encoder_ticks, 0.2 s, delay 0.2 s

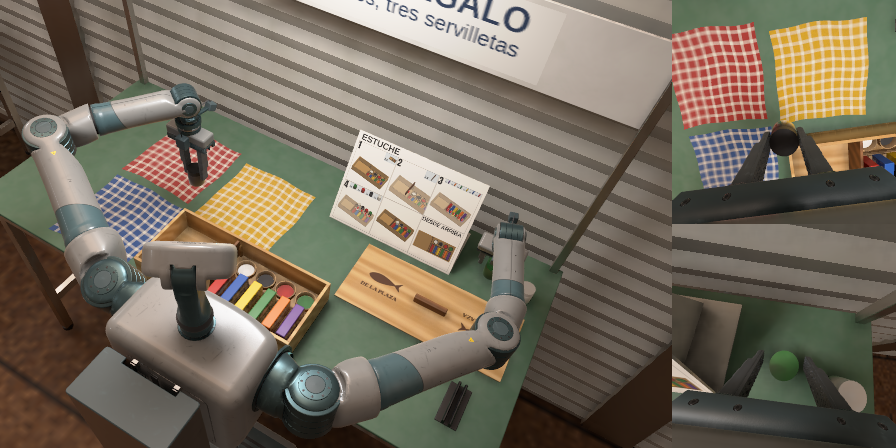R joints 81 42 -85 57 78 -65 17, 843 -444 43, 38 -1 -93, -1 -100 0, 72. L joints 111 64 -106 102 99 -91 36, 567 440 178, 0 0 -100, 0 -100 0, 47. Torso joints 694. Base. Camera -314 -412 1390, 59 26 -77, 49 -87 8
2975,2520,1086,2693,2938,1310,2242,72,3313,2781,840,3207,3179,1011,2462,47,694,0,0,2048

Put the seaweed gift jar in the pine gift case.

2974,2519,1086,2692,2938,1309,2242,60,3313,2781,840,3206,3179,1011,2462,41,694,0,0,2048
